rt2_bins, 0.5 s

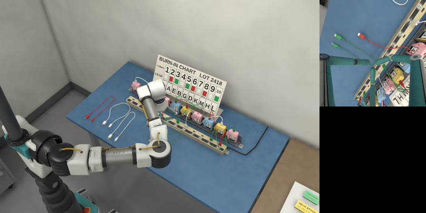R 615 -289 898, 11 -2 -99, 99 -2 11, 17, tips 0 -15 168, 13 7 168, -13 7 167. Base. Camera -272 -955 2300, 52 40 -75, 57 -82 -4

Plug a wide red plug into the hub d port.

0 98 149 82 131 199 119 230 128 128 128 128 128 128 128 128 128 128 128 128
